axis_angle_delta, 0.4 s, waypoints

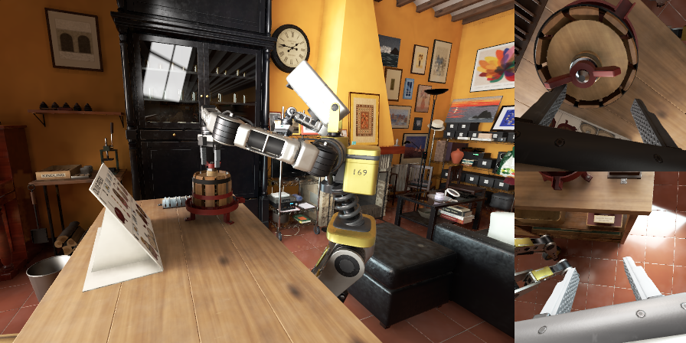R 403 -332 306, 20 43 -88, 91 -43 0, 62. L 516 164 257, -1 0 -100, -94 34 1, 89. Base. Camera -97 976 425, 43 -88 -20, -90 -44 2

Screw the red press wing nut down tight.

right position: 0.0 0.0 0.0
left position: 0.1 -3.4 0.0; rotation: 0.01 -1.00 -0.02 0.4; gripper: 9.0
base: 0.0 0.0 0.0
